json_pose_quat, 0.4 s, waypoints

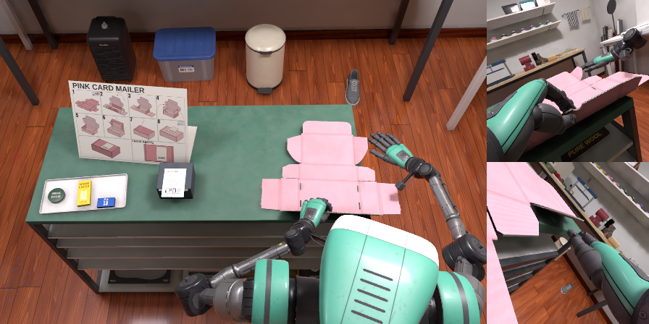R 717 -211 805, 39 16 -91, 69 60 40, 30, tips 55 104 75, 27 143 96, 4 153 102, -18 145 97, -39 122 85. L 436 23 890, 39 -43 -81, -87 12 -48, 0, tips 16 -40 124, 24 -53 125, 8 -51 125, -10 -43 56, -22 -42 51. Base. Camera -267 216 2237, 55 6 -83, 8 -100 -2
{"right": {"position": [0.717, -0.211, 0.805], "rotation": [0.143, 0.416, 0.884, 0.160], "gripper": 0.030, "thumb": [0.055, 0.104, 0.075], "index": [0.027, 0.143, 0.096], "middle": [0.004, 0.153, 0.102], "ring": [-0.018, 0.145, 0.097], "little": [-0.039, 0.122, 0.085]}, "left": {"position": [0.436, 0.023, 0.890], "rotation": [0.023, -0.588, 0.749, -0.304], "gripper": 0.000, "thumb": [0.016, -0.040, 0.124], "index": [0.024, -0.053, 0.125], "middle": [0.008, -0.051, 0.125], "ring": [-0.010, -0.043, 0.056], "little": [-0.022, -0.042, 0.051]}, "base": [0.000, 0.000, 0.000]}

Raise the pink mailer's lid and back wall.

{"right": {"position": [0.716, -0.177, 0.816], "rotation": [0.128, 0.394, 0.895, 0.164], "thumb": [0.056, 0.103, 0.075]}, "left": {"position": [0.436, 0.023, 0.889], "rotation": [0.022, -0.588, 0.750, -0.304], "thumb": [0.016, -0.070, 0.110], "index": [0.020, -0.037, 0.118], "middle": [0.006, -0.040, 0.119], "little": [-0.021, -0.041, 0.051]}}
